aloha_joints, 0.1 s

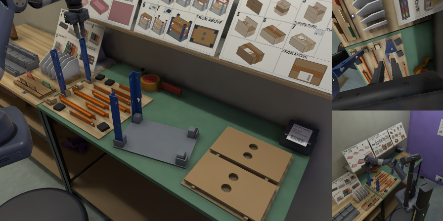R joints -37 50 42 0 88 -75, 538 354 290, 0 0 -100, 93 36 0, 20. Torso joints 541. Base. Camera 207 -949 817, 43 66 -62, 84 -54 2
[-0.638, 0.866, 0.734, -0.003, 1.537, -1.301, 0.18, 0.541, 0.000, 0.000, 0.000]

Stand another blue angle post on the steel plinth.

[-0.638, 0.883, 0.785, -0.004, 1.471, -1.308, 0.18, 0.541, 0.000, 0.000, 0.000]
